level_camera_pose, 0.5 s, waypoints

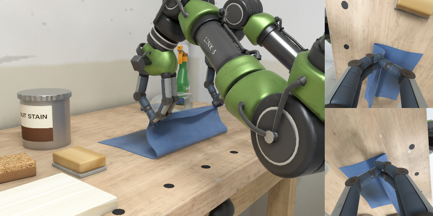R 151 160 929, 0 100 -1, 56 -1 -83, 0, tips 0 -2 143, 12 0 146, -12 0 145. L -11 160 722, 1 100 -1, -85 1 53, 0, tips 0 8 143, 12 -1 145, -12 -1 145. Camera 247, 0 19 98, 100 -2 0
R538540482500600499556499417000t500500500i500500500m500500500 L497540431501600499415501553000t500500500i500500500m500500500

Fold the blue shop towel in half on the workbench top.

R519552497500600500556500417000t500524484i500476485m500480488 L479552446500600500415500553000t500473483i500520487m500521487
